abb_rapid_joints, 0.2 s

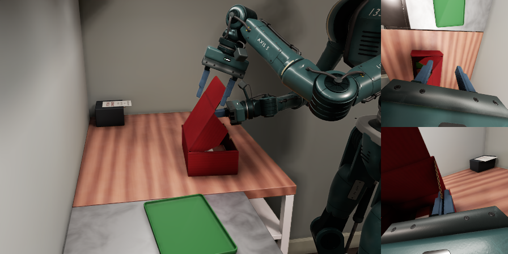R joints 13 24 -45 104 -48 -49 78, 549 -131 114, 99 0 -13, -1 -100 -4, 2. L joints 67 20 -51 91 47 -109 136, 559 115 245, 34 3 -94, 94 -7 34, 56. Torso joints 491. Base. Camera 655 1067 508, -4 -94 -34, -100 4 0
T_ROB_R: MoveAbsJ [13.4,24.3,-45.0,104.0,-47.9,-48.7,77.5], vmax, fine, tool0;
T_ROB_R: g_MoveTo 2.0;
T_ROB_L: MoveAbsJ [66.9,20.2,-50.7,91.3,47.0,-108.6,135.8], vmax, fine, tool0;
T_ROB_L: g_MoveTo 55.6;
Set_torso [491.2];
Set_base [0.0,0.0,0.0];

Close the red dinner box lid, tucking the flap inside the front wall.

T_ROB_R: MoveAbsJ [13.3,24.1,-45.0,103.7,-48.8,-48.4,78.2], vmax, fine, tool0;
T_ROB_R: g_MoveTo 3.4;
T_ROB_L: MoveAbsJ [71.7,14.0,-53.1,81.8,49.9,-107.3,142.7], vmax, fine, tool0;
Set_torso [492.4];
Set_base [0.1,-0.2,0.0];
